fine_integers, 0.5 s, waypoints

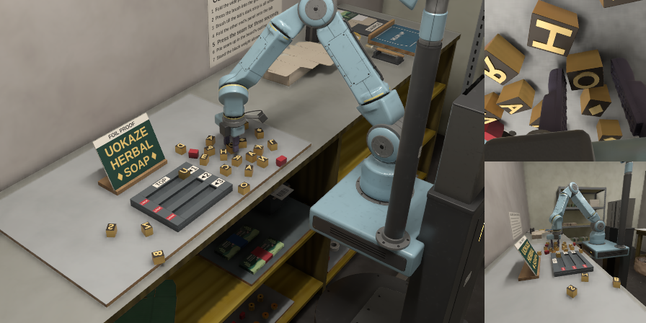R 482 175 36, -1 0 -100, 96 -29 -1, 38. Camera -496 1366 1064, 51 -64 -57, -78 -62 0
48167,17450,3613,-25149,-18756,157,3750

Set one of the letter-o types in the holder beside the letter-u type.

48190,17453,3617,-25152,-18770,120,91
